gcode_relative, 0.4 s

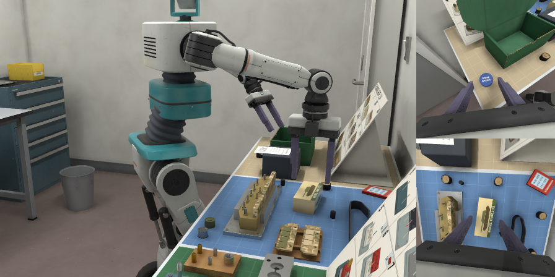R 209 -617 81, 0 1 -100, 70 -72 0, 78. L 465 -5 59, 27 -55 -79, -90 -44 0, 71. Base. Camera -460 -1521 483, 36 89 -26, 93 -38 0

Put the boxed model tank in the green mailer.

T1 G91 G1 X-1.6 Y0.7 Z-14.0
